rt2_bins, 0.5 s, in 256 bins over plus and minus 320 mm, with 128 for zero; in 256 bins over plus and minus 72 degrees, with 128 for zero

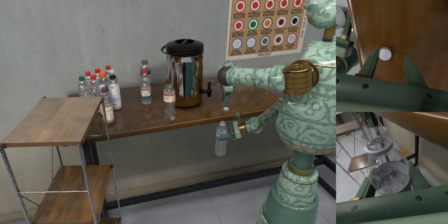R 421 141 974, 74 60 -32, 63 -78 0, 56. L 492 -9 1101, 8 1 -100, 72 -69 5, 49. Base. Camera -331 1273 1839, 63 -62 -47, -71 -70 -3

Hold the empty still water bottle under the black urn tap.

0 128 128 128 128 128 128 130 149 125 140 153 100 70 134 128 128 128
